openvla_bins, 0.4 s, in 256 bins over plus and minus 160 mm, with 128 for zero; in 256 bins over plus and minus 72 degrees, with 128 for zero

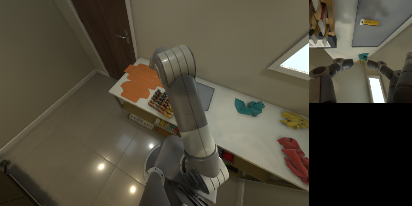R 213 -143 817, 73 42 55, 29 -91 31, 35, tips 0 -31 158, 30 125 157, 0 28 160, -30 119 162. Base. Camera 1658, 0 -50 -87

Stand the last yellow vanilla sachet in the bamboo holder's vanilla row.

148 140 171 177 141 194 59 128 128 128 128 128 128 128 128 128 128 126 130 128 128 128
